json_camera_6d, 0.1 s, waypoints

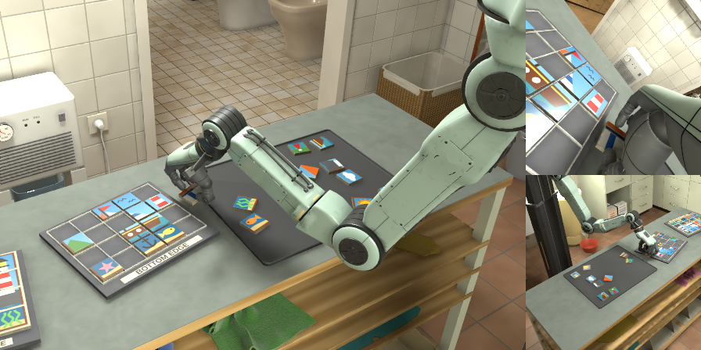R -160 45 1426, 8 76 64, -74 -38 55, 25, tips 23 26 129, 22 86 131, 8 53 78, -13 49 70. Base. Camera 891, 4 -82 -57
{"arm": {"position": [-0.160, 0.045, 1.426], "rotation": [-0.664, 0.524, -0.533, -0.743, -0.383, 0.548], "gripper": 0.025, "thumb": [0.023, 0.026, 0.129], "index": [0.022, 0.086, 0.131], "middle": [0.008, 0.053, 0.078], "ring": [-0.013, 0.049, 0.070]}, "base": [0.000, 0.000, 0.000]}

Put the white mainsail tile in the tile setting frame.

{"arm": {"position": [-0.172, 0.041, 1.415], "rotation": [-0.550, 0.564, -0.616, -0.833, -0.321, 0.450], "gripper": 0.010, "thumb": [0.023, 0.034, 0.127], "index": [0.023, 0.078, 0.128], "middle": [0.008, 0.053, 0.077], "ring": [-0.013, 0.050, 0.069]}, "base": [0.000, 0.000, 0.001]}
